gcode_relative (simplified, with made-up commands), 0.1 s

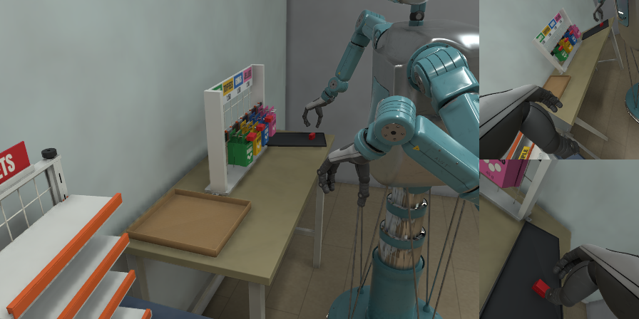R 265 -620 78, 1 0 -100, 88 -47 0, 30, tips 15 24 125, 24 70 125, 6 70 126. L 273 411 273, 0 0 -100, -71 71 0, 70, tips 15 -4 125, 24 -89 126, 7 -90 126. Base. Camera 410 1203 703, 10 -91 -40, -99 -10 -4

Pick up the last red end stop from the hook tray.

T1 G91 G1 X1.0 Y-1.1 Z-8.0 A-0.5 B0.4 C0.0 S30.4
T2 G91 G1 X0.0 Y0.0 Z0.0 A0.0 B0.0 C0.0 S70.0
